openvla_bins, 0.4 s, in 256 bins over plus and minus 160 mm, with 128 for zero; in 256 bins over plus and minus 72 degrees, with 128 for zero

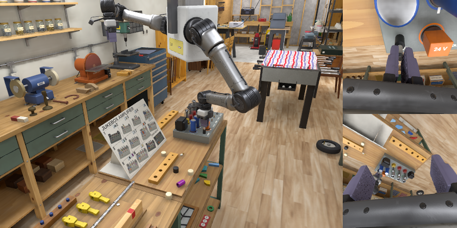R -341 -432 1439, 2 91 41, -36 -37 86, 94. L 201 61 1513, 3 91 41, 63 -33 70, 9. Base. Camera 808, -2 -91 -41

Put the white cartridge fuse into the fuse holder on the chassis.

128 128 128 128 128 128 255 128 131 130 128 128 128 0 128 128 128
